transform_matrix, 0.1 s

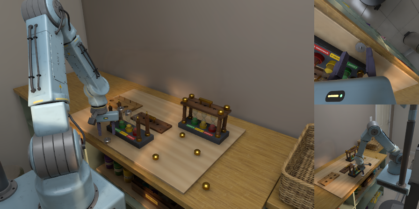R 333 207 64, -12 -14 -98, -77 64 0, 45. Base. Camera -135 -514 614, 67 59 -45, 65 -76 -1
matrix: -0.631 -0.766 -0.120 0.333 -0.754 0.642 -0.138 0.207 0.183 0.003 -0.983 0.064; gripper: 0.045
base: 0.000 0.000 0.000

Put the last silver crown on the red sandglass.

matrix: -0.631 -0.766 -0.120 0.333 -0.754 0.642 -0.138 0.208 0.182 0.003 -0.983 0.058
